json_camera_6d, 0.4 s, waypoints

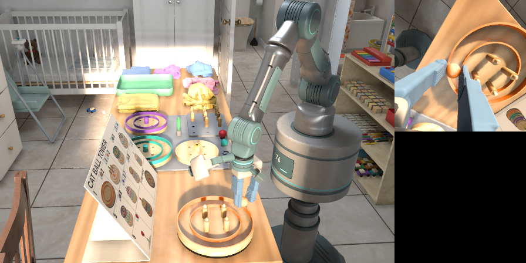R 131 219 1171, -1 88 47, -91 19 -37, 30. Base. Camera 823, 1 -88 -47
{"arm": {"position": [0.131, 0.219, 1.171], "rotation": [0.421, 0.433, -0.797, -0.907, 0.195, -0.374], "gripper": 0.030}, "base": [0.000, 0.000, 0.000]}

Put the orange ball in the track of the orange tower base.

{"arm": {"position": [0.131, 0.235, 1.173], "rotation": [0.415, 0.427, -0.803, -0.910, 0.187, -0.371], "gripper": 0.027}, "base": [0.000, 0.000, 0.000]}
